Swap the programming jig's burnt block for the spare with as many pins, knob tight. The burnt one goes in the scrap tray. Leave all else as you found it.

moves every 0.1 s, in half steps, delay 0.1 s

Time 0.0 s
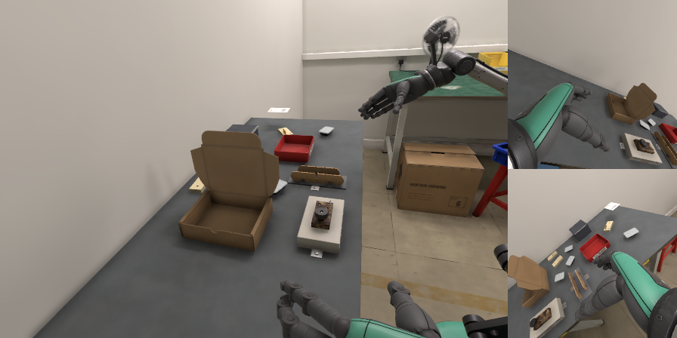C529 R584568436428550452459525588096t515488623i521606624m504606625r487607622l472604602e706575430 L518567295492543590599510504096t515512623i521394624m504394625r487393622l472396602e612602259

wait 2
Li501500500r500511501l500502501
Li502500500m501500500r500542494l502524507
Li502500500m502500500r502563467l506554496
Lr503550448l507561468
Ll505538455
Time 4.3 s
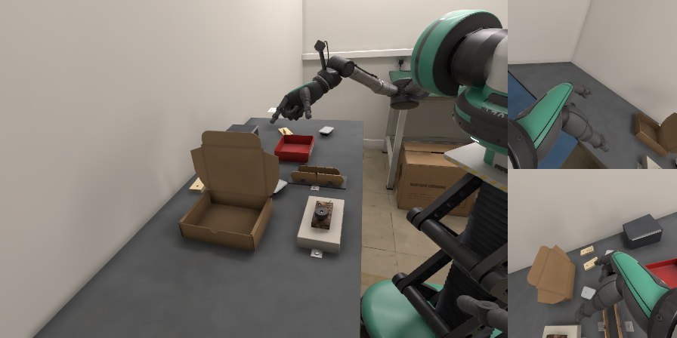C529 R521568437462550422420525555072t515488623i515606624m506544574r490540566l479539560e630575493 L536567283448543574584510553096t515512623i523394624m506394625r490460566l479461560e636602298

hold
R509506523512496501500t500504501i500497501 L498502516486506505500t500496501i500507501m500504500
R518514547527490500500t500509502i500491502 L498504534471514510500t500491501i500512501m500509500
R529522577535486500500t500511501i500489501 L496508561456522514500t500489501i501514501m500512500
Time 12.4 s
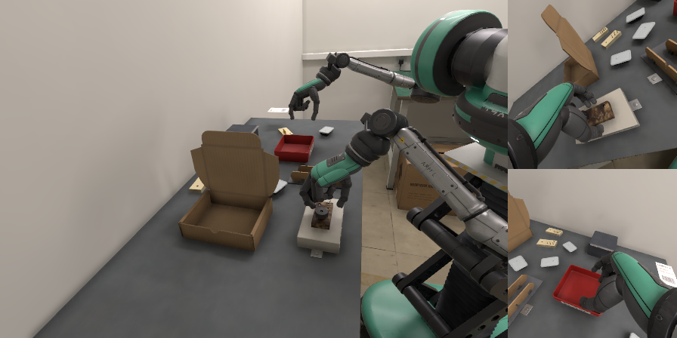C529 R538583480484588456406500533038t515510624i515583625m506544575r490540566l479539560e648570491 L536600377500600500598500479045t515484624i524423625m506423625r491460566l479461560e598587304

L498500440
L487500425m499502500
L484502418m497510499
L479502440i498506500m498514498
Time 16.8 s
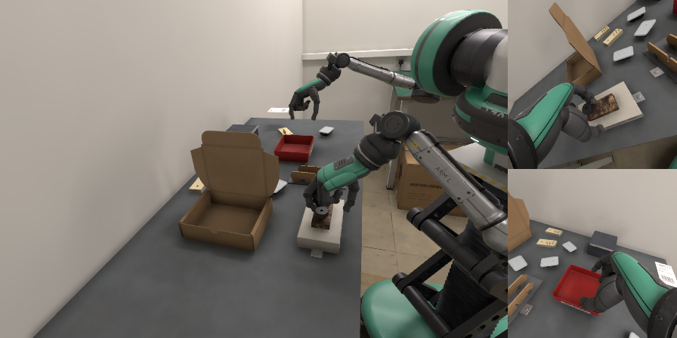C529 R538584481484588455406500534038t515510624i515583625m506544575r490540566l479539560e648570491 L535599370499600501598501478053t515484624i526418626m508413626r491460566l479461560e601586297

L479502440m498513498e510486465
L469500476i497512499m499505499
L471498528m499500500
L485502571i500501500m500498501
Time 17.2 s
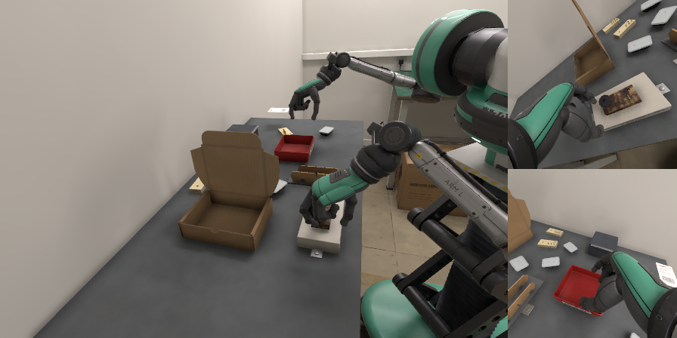C529 R538583480484588456406500533038t515510624i515583625m506544575r490540566l479539560e648570491 L530599364500600501598500479044t515484624i523424625m506425625r491460566l479461560e600584295

L508500586i501499501
L529498579
L541498536
L539498493
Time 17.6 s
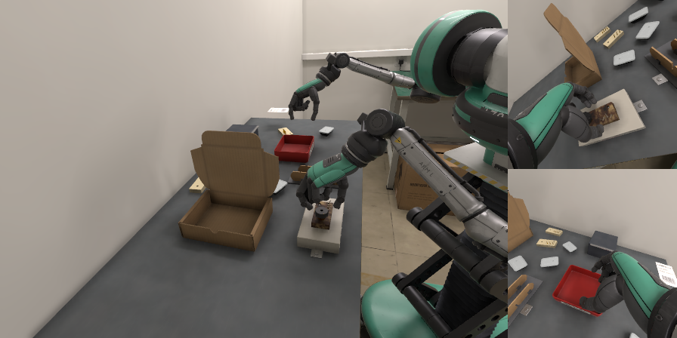C529 R538583480484588456406500533038t515510624i515583625m506544575r490540566l479539560e648570491 L534599379500600500598500479045t515484624i524423626m506423625r491460566l479461560e596586305

L518500457
L495500441
L485500426
L484502418m497510498
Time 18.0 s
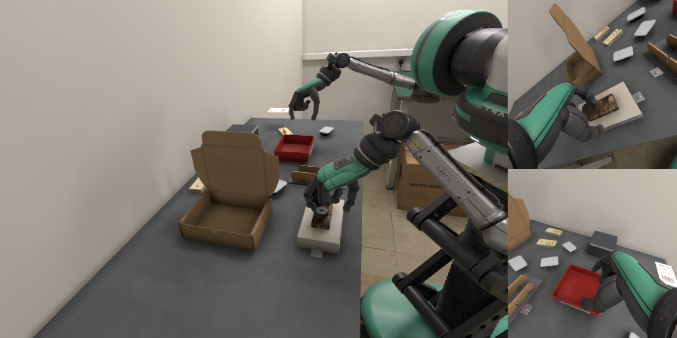C529 R538584481484588455406500534038t515510624i515583625m506544575r490540566l479539560e648570491 L535599370499600501598501478052t515484624i526418626m508413627r491460566l479461560e601586297

L479502440m498513498
L471500477i497512499m499504499
L472498530i499505499m500499500e469490526
L485500571i500500499
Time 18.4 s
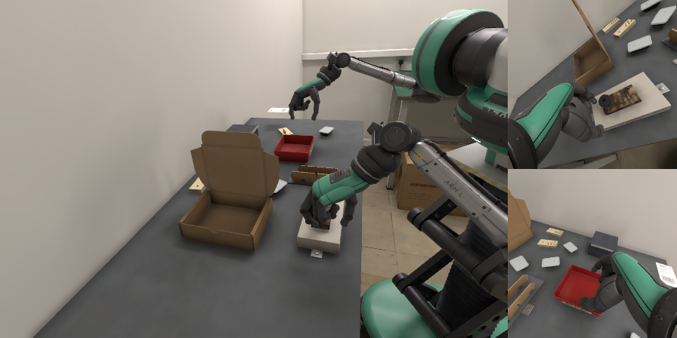C529 R538583480484588456406500533038t515510624i515583625m506544575r490540566l479539560e648570491 L530599366500600500598500479044t515484624i524425625m506424625r491460566l479461560e600584295

L508500586i500499500
L529500577
L540498538
L538498495
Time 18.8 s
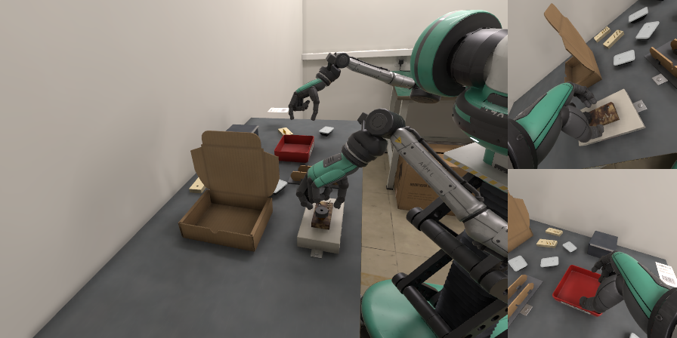C529 R538583480484588456406500533038t515510624i515583625m506544575r490540566l479539560e648570491 L535599379500600500598500479045t515484624i524424625m506423625r491460566l479461560e596585304

L518498457
L496500439
L485500426
L484502418m497510499
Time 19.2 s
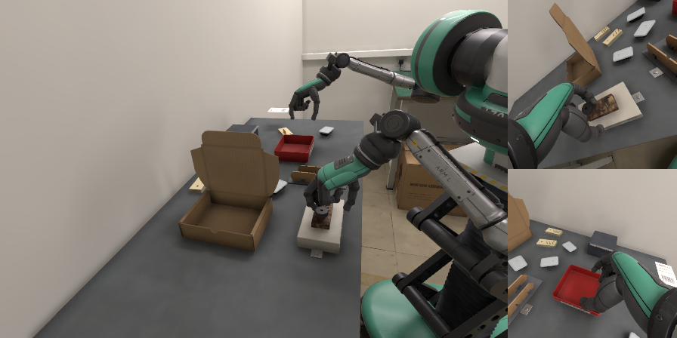C529 R538584481484588455406500534038t515510624i515583625m506544575r490540566l479539560e648570491 L535598370499600501598501478053t515484624i526419625m508413626r491460566l479461560e600586297

L479502440m497513499
L471502477i497512500m499505500
L471498528i499505500m499500500
L485500571i500501500m500498500
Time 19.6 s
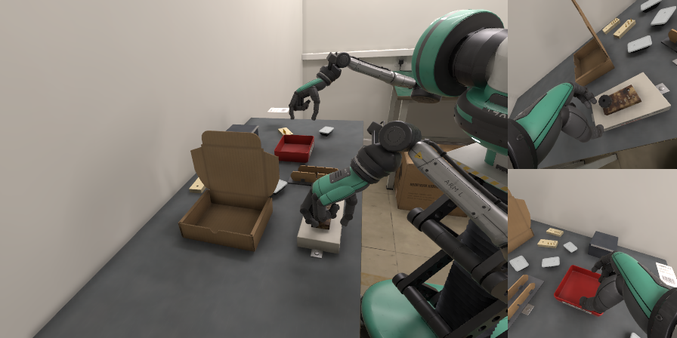C529 R538583480484588456406500533038t515510624i515583625m506544575r490540566l479539560e648570491 L530599364500600501598500479044t515484624i523425625m506425625r491460566l479461560e600585295

L508500588i500499500e466498556
L529500579
L541498536i500499500
L539498493
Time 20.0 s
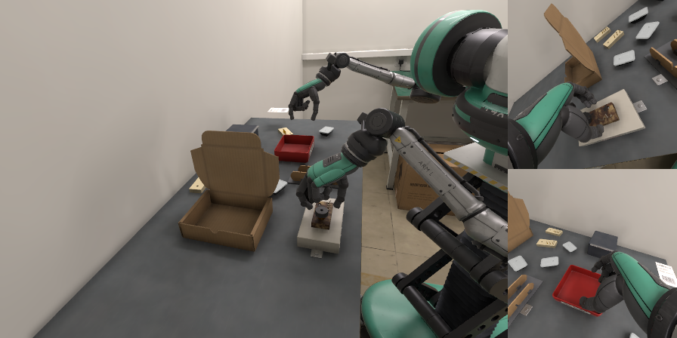C529 R538583480484588456406500533038t515510624i515583625m506544575r490540566l479539560e648570491 L535599379500600500598500479045t515484624i523424625m506423625r491460566l479461560e596585304

L518498457
L496500439
L485500426m499502500
L484502418m497510499
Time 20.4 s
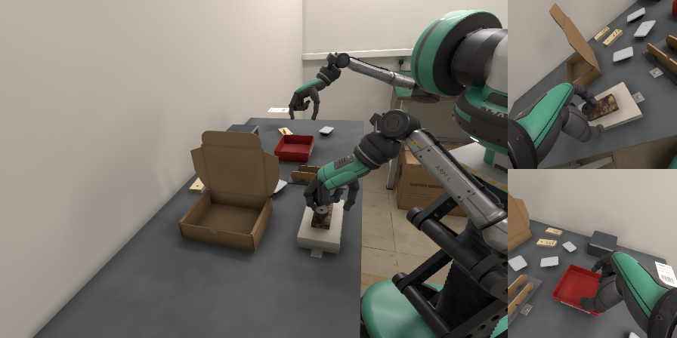C529 R537584481484588455406500534038t515510624i515583625m506544575r490540566l479539560e648570491 L535598368499600501598501478053t515484624i526414626m507417626r491460566l479461560e600585297

L479502440m498513498
L471502477i497512499m499504499
L470498530i499505500m500499500
L485500571i500501500
